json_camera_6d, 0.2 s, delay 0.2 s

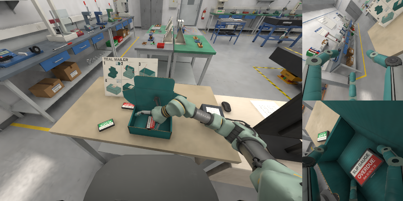R -23 117 619, -62 39 68, 77 47 43, 134, tips 0 -76 146, 64 37 147, -64 40 147. L -596 91 247, -15 -56 82, 92 23 33, 77, tips 0 47 147, 40 -23 147, -41 -23 147. Base. Head 0 45. Camera 579, 0 -71 -71
{"right": {"position": [-0.023, 0.117, 0.619], "rotation": [0.157, -0.791, 0.591, 0.769, 0.473, 0.430], "gripper": 0.134, "thumb": [0.000, -0.076, 0.146], "index": [0.064, 0.037, 0.147], "middle": [-0.064, 0.040, 0.147]}, "left": {"position": [-0.596, 0.091, 0.247], "rotation": [0.371, -0.797, -0.477, 0.916, 0.230, 0.328], "gripper": 0.077, "thumb": [0.000, 0.047, 0.147], "index": [0.040, -0.023, 0.147], "middle": [-0.041, -0.023, 0.147]}, "base": [0.000, 0.000, 0.000], "head": [-0.001, 0.785]}

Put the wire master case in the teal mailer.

{"right": {"position": [-0.019, 0.108, 0.609], "rotation": [0.157, -0.791, 0.591, 0.769, 0.474, 0.430], "gripper": 0.128, "thumb": [0.000, -0.071, 0.146], "index": [0.062, 0.036, 0.146], "middle": [-0.062, 0.036, 0.146]}, "left": {"position": [-0.596, 0.091, 0.247], "rotation": [0.370, -0.798, -0.476, 0.916, 0.230, 0.327], "gripper": 0.078, "thumb": [0.000, 0.047, 0.147], "index": [0.041, -0.023, 0.147], "middle": [-0.041, -0.023, 0.147]}, "base": [0.000, 0.000, 0.000], "head": [0.000, 0.785]}
